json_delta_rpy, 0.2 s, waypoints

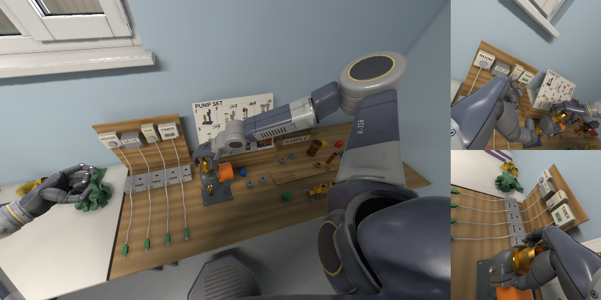R 473 -30 276, 0 -1 -100, 61 79 -1, 73, tips 15 3 125, 23 91 126, 6 90 125, -10 41 66, -22 39 60. L 414 291 400, 8 -95 -30, -100 -9 0, 30, tips 16 -16 107, 16 -78 107, 6 -44 74, -10 -40 66, -22 -39 59. Base. Head -14 49. Camera 109 -17 787, 64 -16 -75, -25 -97 0

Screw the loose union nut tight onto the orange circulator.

{"right": {"position": {"x": 0.1, "y": 0.0, "z": -0.5}, "rotation": {"roll": 0.0, "pitch": 0.1, "yaw": 10.5}, "thumb": {"thumb_x": 0.1, "thumb_y": 0.1, "thumb_z": 0.0}, "middle": {"middle_x": 0.8, "middle_y": 0.1, "middle_z": 0.2}, "little": {"little_x": 0.1, "little_y": 0.1, "little_z": -0.2}}, "left": {"position": {"x": 0.0, "y": -0.7, "z": 0.3}, "rotation": {"roll": 0.1, "pitch": 0.0, "yaw": 0.0}, "thumb": {"thumb_x": -0.1, "thumb_y": 0.2, "thumb_z": 0.1}, "index": {"index_x": -0.1, "index_y": 0.0, "index_z": -0.1}, "middle": {"middle_x": 0.0, "middle_y": 0.0, "middle_z": 0.1}, "ring": {"ring_x": 0.0, "ring_y": 0.0, "ring_z": 0.1}, "little": {"little_x": 0.4, "little_y": -0.1, "little_z": -0.4}}, "base": {"forward": 0.0, "left": -0.1, "turn_left": 0.0}}
